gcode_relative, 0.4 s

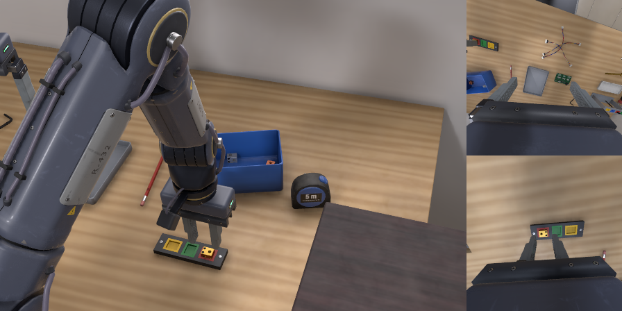R 391 -348 753, 0 0 -100, 18 98 0, 32. L 445 -22 984, 0 0 -100, 0 100 0, 110. Camera -205 -545 1537, 71 16 -69, 15 -99 -7

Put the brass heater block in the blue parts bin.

T1 G91 G1 X-1.3 Y-1.7 Z-18.9
T2 G91 G1 X0.0 Y-0.1 Z0.0
